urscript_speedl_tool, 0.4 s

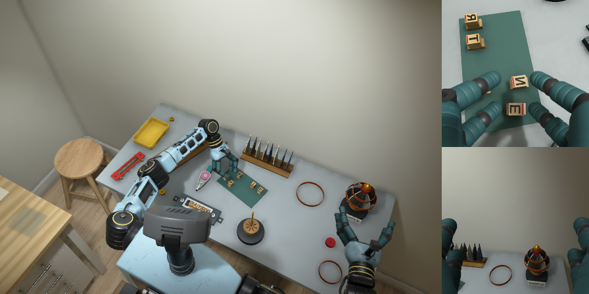R 377 908 421, 30 9 95, 95 7 -30, 112, tips 19 -66 131, 19 66 131, -19 66 131, -19 -66 131. L 18 1298 831, 37 79 -49, -80 0 -60, 27, tips 19 22 131, 19 -22 131, -19 -22 131, -19 22 131. Base. Camera 1366, -1 80 60, 100 1 0

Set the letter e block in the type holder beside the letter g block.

speedl(in_tool([0.000, 0.000, 0.000, 0.00, 0.00, 0.00]), a=5) # right
rq_move(0) # right
set_thumb([0.000, 0.000, 0.000]) # right
set_index([0.000, 0.000, 0.000]) # right
set_middle([0.000, 0.000, 0.000]) # right
set_ring([0.000, 0.000, 0.000]) # right
speedl(in_tool([-0.037, 0.001, 0.044, 0.00, 0.00, 0.00]), a=5) # left
rq_move(192) # left
set_thumb([0.000, 0.000, 0.000]) # left
set_index([0.000, 0.000, 0.000]) # left
set_middle([0.000, 0.000, 0.000]) # left
set_ring([0.000, 0.000, 0.000]) # left
set_base([0.000, 0.000, 0.000])
